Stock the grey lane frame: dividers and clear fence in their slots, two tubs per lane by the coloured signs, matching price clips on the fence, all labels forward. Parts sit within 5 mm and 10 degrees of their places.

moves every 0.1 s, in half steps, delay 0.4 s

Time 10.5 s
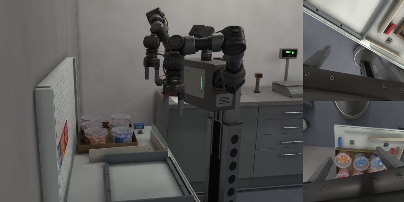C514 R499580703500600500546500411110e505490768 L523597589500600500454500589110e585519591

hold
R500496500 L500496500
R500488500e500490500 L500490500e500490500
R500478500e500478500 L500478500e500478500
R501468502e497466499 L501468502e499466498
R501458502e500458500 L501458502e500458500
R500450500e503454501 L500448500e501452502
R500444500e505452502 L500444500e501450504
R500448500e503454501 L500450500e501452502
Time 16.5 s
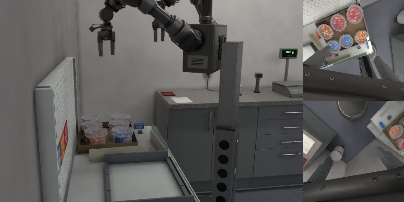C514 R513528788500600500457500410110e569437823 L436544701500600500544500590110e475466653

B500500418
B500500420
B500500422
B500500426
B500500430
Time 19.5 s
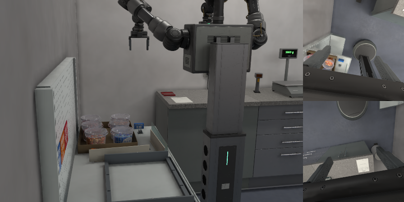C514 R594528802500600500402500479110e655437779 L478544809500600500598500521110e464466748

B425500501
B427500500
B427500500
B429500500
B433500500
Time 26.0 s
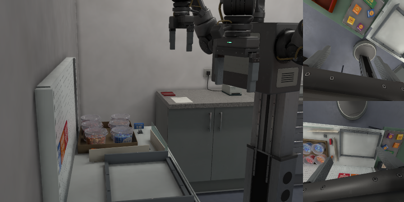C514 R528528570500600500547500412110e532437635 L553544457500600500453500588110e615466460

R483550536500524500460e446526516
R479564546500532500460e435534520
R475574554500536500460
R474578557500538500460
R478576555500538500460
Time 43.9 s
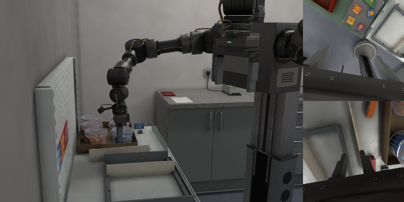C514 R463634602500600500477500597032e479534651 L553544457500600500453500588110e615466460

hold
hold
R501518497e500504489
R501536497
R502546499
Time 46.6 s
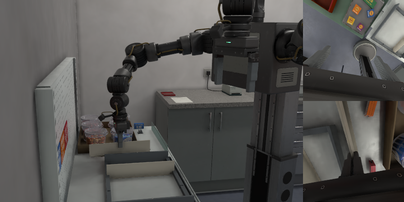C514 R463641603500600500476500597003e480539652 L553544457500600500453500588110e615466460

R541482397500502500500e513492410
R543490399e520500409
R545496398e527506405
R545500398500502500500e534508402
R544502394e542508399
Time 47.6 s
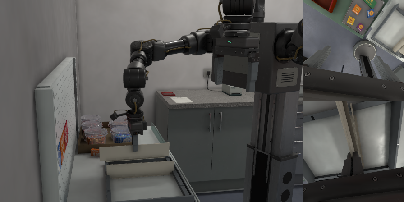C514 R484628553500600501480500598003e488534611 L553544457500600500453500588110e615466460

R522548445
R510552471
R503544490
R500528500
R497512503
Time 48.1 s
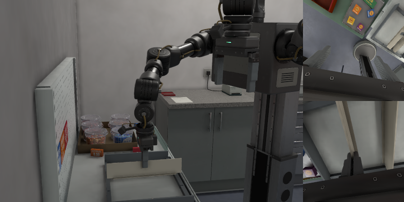C514 R494636530501600500483500598003e506540585 L553544457500600500453500588110e615466460

hold
R500500500
hold
hold
R499504503500502500500
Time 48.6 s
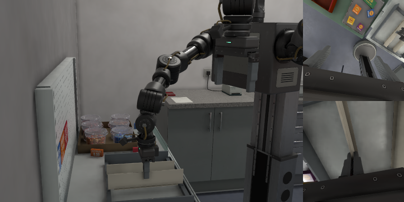C514 R495644528501600500482500598003e516548578 L553544457500600500453500588110e615466460

R499510503
R501516502
R500520500
R500522500501500502500
R500520500
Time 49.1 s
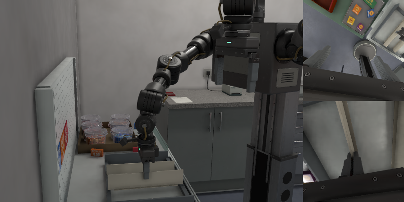C514 R495645528501600500483500599003e516548578 L553544457500600500453500588110e615466460

R500512500
R500504500
hold
hold
R498502501500500500517
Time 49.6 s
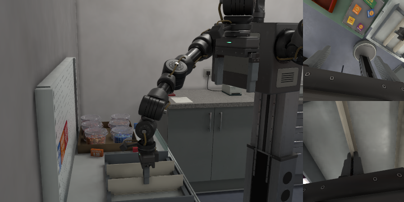C514 R495650528500600501483499599003e522553576 L553544456500600500453500588110e615466460

hold
hold
R500500500
R500496500
R501480502
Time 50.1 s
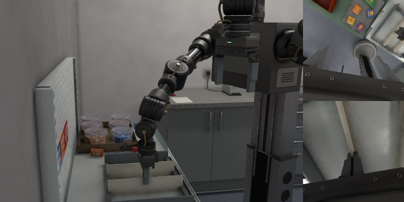C514 R495650528500600500483500599004e523553575 L553544457500600500453500588110e615466460

R499460503
R499430503500502500500
R502414510500506500500
R505424541500518500500e411440565
R509446576499530498500e403450589
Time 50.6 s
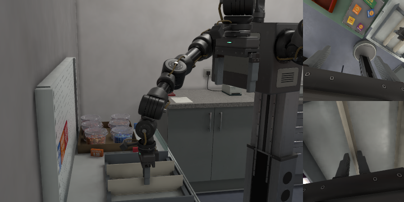C514 R495648528500600500483499599020e521552576 L553544456500600500453500588110e615466460

R512466600499534498500e410468604
R511478611499534498508e424484607
R511486615501534497500e439484599
R513492617502534499500e449478598
R515496614502534499500e458486594
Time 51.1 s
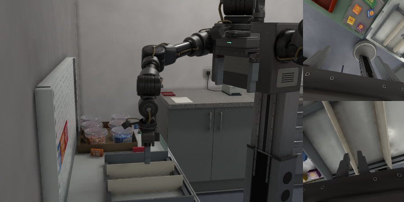C514 R496630538499600500498500600020e501538591 L553544456500600500453500588110e615466460

R515498616501534497500e465496596
R513498617501532497500e471484594
R513498615501532497500e478482589
R513500615501532497500e482490596
R513500615502532499500
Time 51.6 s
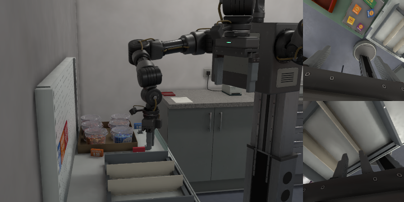C514 R499627566499600499528501596028e485533617 L553544457500600500453500588110e615466460

R514500612502530499500
R514500612502530499500
R512502613500530500500
R512504613500530500500
R513504615502530499500
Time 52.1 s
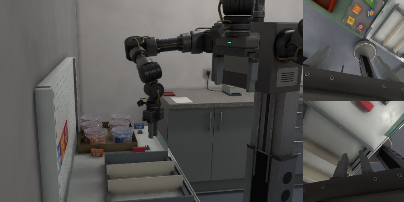C514 R502627596500600500554500584028e479531642 L553544457500600500453500588110e615466460

R513506615502532499500e529496617
R513506610500532500500
R513508610500532500500
R513512610500534500500
R513516610500534500500
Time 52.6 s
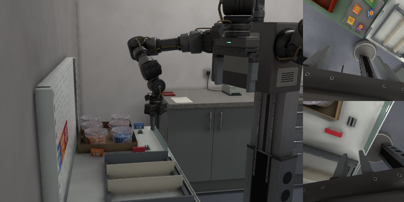C514 R505627625500600500575500566028e482532672 L553544457500600500453500588110e615466460

R511522605500534500500
R510526596500532500500
R509530576500528500500
R507530553500522500500
R503528531500516500500
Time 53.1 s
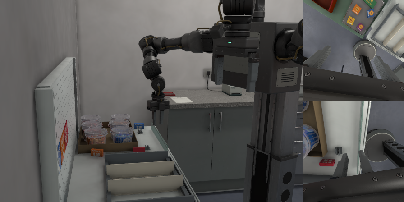C514 R508630654500600500591500541028e496532704 L553544457500600500453500588110e615466460

R499524515500512500500
R500514504
hold
R500500500
hold
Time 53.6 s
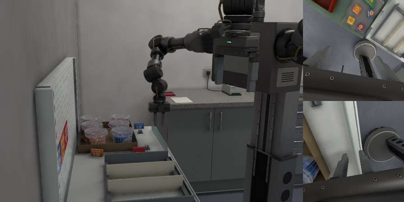C514 R510638669500600500598500521028e510532719 L553544457500600500453500588110e615466460

R500502500
R500516500
R500534500
R500546500
R500548500
R500540500
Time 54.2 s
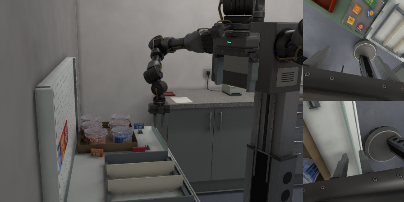C514 R510639670500600500598500519028e510532719 L553544457500600500453500588110e615466460

R502530499
R502516499
hold
R500500500
R500500500500500500472
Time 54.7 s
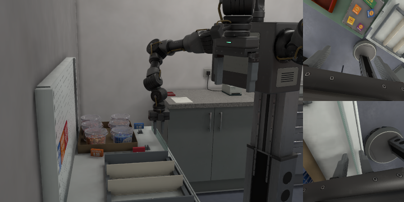C514 R510650670500600500598500519028e507537716 L553544457500600500453500588110e615466460

hold
hold
hold
hold
hold
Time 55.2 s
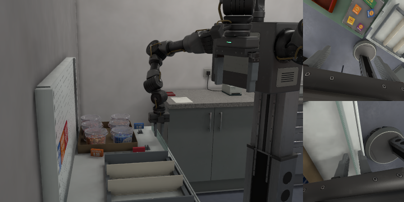C514 R510652670500600500598500519017e507539715 L553544457500600500453500588110e615466460

R501478497
R501456491
R504436471
R510428445502502499500
R513434419e441492439
R515448403e423500407
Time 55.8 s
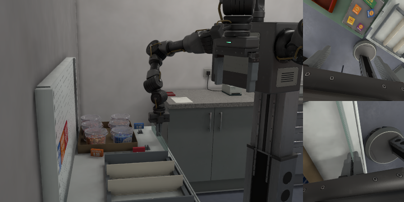C514 R510651669500600500598500519003e507538715 L553544457500600500453500588110e615466460

R517462391e415506380
R520474386e417508362
R520482386e429508349
R520486386e445508346
R520490388e462508350
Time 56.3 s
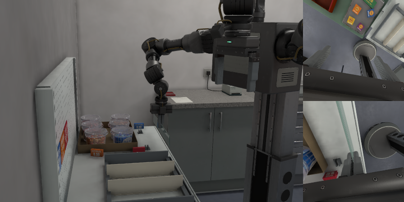C514 R512635654500600500598500518003e498535705 L553544457500600500453500588110e615466460

R522494385498502501500e473504352
R520496386e487502360
R520498386e497488358
R520498386e506478361
R519500384e515484373
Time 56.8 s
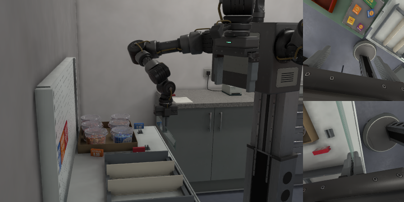C514 R517630625500600501598500519003e481537667 L553544457500600500453500588110e615466460

R520500388e523494389
R520502386
R520504386
R520506386
R520508386
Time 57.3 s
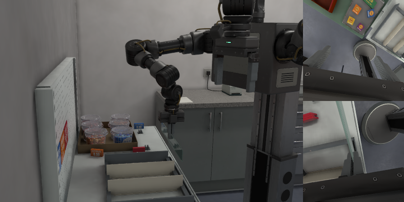C514 R522630595500600500598500518003e481535631 L553544457500600500453500588110e615466460

R519514395498502501500
R516524411e543516433
R512536434e539524449
R504548464e526530473
R500554489
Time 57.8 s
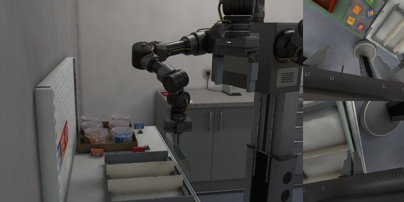C514 R527632565500600501598500518003e491536605 L553544457500600500453500588110e615466460

R499546503
R500532504e505532507
Re502520506
R501504502
hold
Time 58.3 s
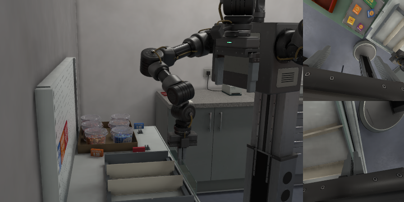C514 R530642550500600500599500517003e499543594 L553544456500600500453500588110e615466460

R500500500
hold
R500502500
R500506500
R500510500502500499500
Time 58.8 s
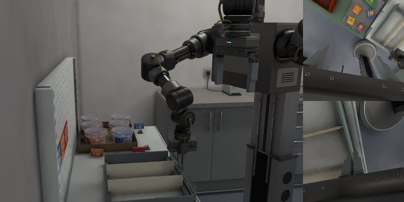C514 R530646551500600500599500517003e500548595 L553544457500600500453500588110e615466460

R500512500
R501516502
R501522504
R500524504
R500524504
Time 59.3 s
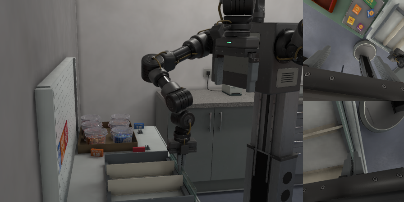C514 R530647550500600499599500517003e500548595 L553544457500600500453500588110e615466460

hold
R501522504
hold
hold
R501506502
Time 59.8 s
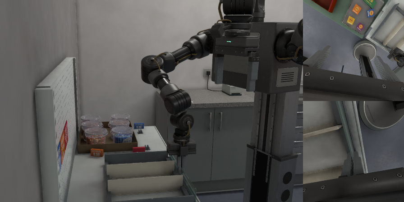C514 R530649550500600496599500517003e500550597 L553544457500600500453500588110e614466460

R501492504
R501482502
R501478502
R501484502
R501492502
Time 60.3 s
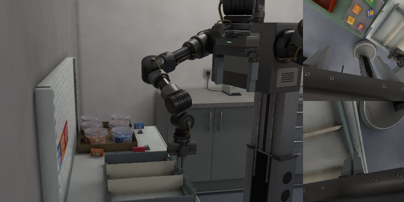C514 R530649551500600497599500517003e500550596 L553544457500600500453500588110e615466460

hold
hold
R498502501
R499506503
R500510504502502499500
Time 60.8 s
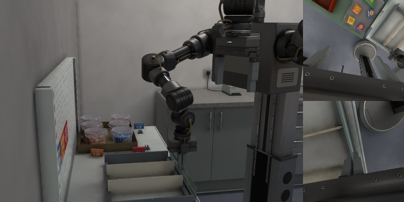C514 R530646551500600501599500517003e500548595 L553544457500600500453500588110e615466460

R501512502
R500512500
R500512500500500500500
R500508500
hold
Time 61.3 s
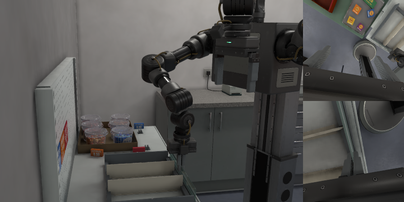C514 R530648551500600502599499516003e501549595 L553544457500600500453500588110e615466460

hold
hold
R501506502
R500512500
R500512500
R500508500
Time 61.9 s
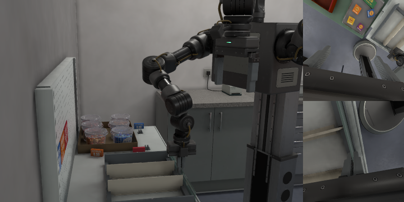C514 R530650551500600502599499516003e501551595 L553544457500600500453500588110e615466460

hold
hold
R500502500
hold
R500504500500500500517
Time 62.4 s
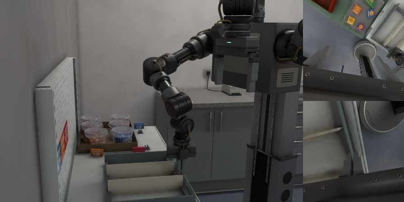C514 R530652551500600502599499516003e502552595 L553544457500600500453500588110e615466460

hold
hold
hold
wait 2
R501496502
R501478502
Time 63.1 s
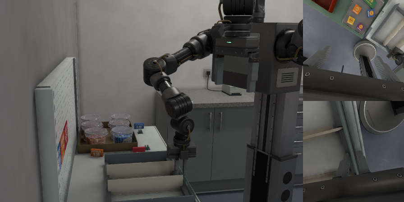C514 R530653551500600502599499516020e502552594 L553544457500600500453500588110e615466460

R499460503500498500500
R495444515500488500500e477456508
R490440531499476498500e467446521
R482446554499466498500
R476458573499462498500
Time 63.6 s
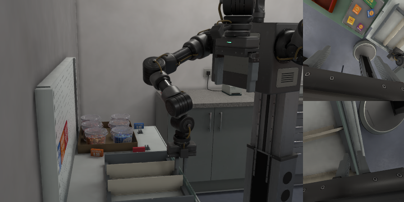C514 R530650551500600502599500517020e502552595 L553544457500600500453500588110e615466460

R472470585500460500500
R469476590500460500500
R468482593499460498500
R467484595501462497540e462472587
R468486599502462499540
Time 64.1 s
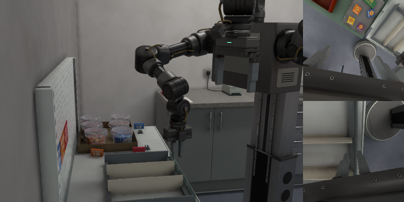C514 R526637564500600501591499541020e493540602 L553544456500600500453500588110e615466460

R467486600500460500540
R467490600500460500540
R465492602500462500540
R466492604500462500540e490482617
R464494605500462500530e498478620
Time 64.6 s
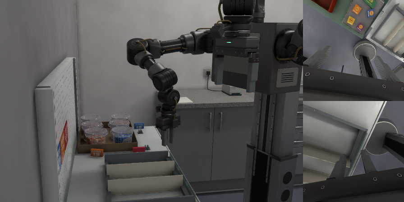C514 R517632588500600501571499570044e483533624 L553544457500600500453500588110e615466460

R464494605500460500500
R466496604500460500500
R465496607499460498500e535502645
R465496607500462500500e545504643
R464498609500462500500
